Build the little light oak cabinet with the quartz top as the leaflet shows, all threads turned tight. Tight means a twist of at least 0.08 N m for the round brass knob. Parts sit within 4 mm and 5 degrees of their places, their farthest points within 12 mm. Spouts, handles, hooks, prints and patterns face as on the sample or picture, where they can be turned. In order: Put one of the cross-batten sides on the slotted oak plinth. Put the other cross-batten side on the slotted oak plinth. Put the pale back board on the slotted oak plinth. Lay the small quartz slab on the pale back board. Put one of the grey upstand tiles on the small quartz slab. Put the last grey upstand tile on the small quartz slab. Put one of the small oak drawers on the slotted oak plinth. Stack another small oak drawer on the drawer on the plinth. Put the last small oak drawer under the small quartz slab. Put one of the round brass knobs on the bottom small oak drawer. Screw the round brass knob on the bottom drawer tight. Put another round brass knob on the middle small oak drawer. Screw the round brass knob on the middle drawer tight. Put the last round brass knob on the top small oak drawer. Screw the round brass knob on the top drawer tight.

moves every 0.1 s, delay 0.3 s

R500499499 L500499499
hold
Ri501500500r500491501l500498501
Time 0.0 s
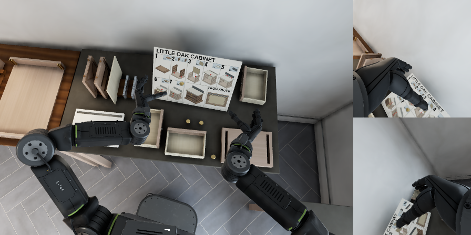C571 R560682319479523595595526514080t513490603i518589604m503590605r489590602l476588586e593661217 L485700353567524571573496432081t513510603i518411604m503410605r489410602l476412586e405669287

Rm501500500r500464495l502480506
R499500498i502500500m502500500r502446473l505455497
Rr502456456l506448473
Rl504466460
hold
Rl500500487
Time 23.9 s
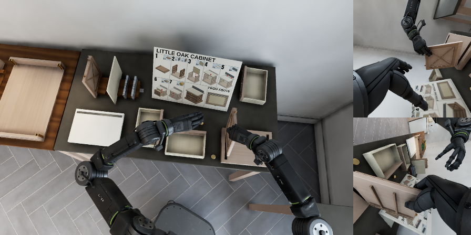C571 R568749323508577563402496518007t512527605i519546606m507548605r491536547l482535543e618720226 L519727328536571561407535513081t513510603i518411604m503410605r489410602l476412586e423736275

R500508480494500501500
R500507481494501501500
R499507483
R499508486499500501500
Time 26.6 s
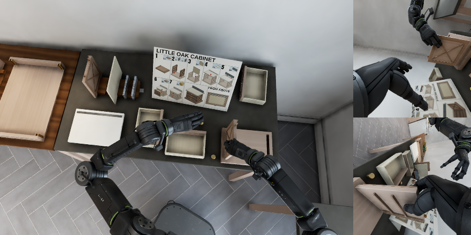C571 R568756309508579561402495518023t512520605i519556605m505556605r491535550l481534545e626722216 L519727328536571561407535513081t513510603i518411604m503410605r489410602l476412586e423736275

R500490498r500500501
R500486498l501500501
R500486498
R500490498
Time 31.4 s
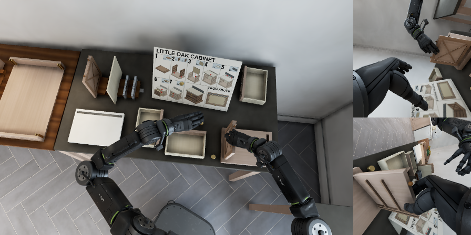C571 R569755318506582557401500510021t513522605i519556605m505556605r491534559l482533550e619721225 L519727328536571561407535513081t513510603i518411604m503410605r489410602l476412586e423736276

hold
hold
hold
hold
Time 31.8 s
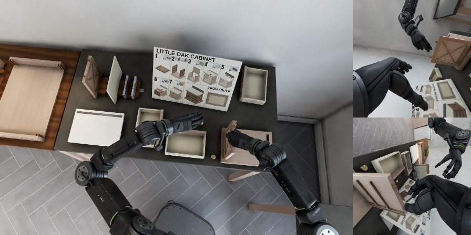C571 R569745316507577564401501510021t513522605i519556605m505556605r491534557l482533550e622717222 L519727328536571561407535513081t513510603i518411604m503410605r489410602l476412586e423736275

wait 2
Li501500500r500507501l500501501
Lm501500500r500532497l501517506
Li502500500m502500500r501553476l505544499
Lr502547460l506553476
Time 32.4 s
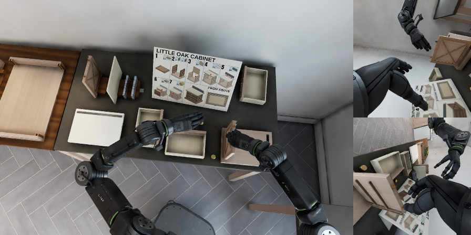C571 R569745316507576564401501510021t513522605i519556605m505556605r491534556l482533550e622717222 L519727328536571561407535513081t513510603i518411604m503410605r489410602l476412586e423736275

Lr501524458l504536460
hold
Lr500500493l500500485
Lr501500498l501500498
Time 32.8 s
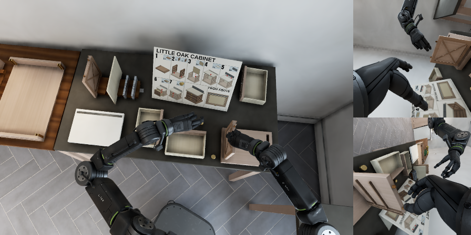C571 R569745316507576564401501510021t513522605i519556605m505556605r491534556l482533550e622717222 L519727328536571561407535513081t513510603i519411604m505410605r491461582l481455585e423736275

R505498495500501502500 Lr501500498l501500498
R512496489500502505500 Lr500500498
R523493480501505510500
R533491472501508514500 Ll500500499
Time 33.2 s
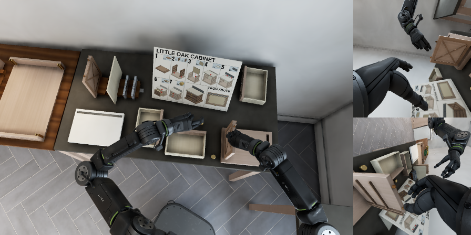C571 R569745316507576564401501510021t513522605i519556605m505556605r491534556l482533550e622717222 L519727328536571561407535513081t513511603i520411604m505411605r491466558l482467553e423736275

R541489465502511517500
R545488461502513518500
R547487459502514517500
R548487458502516515500e523501439
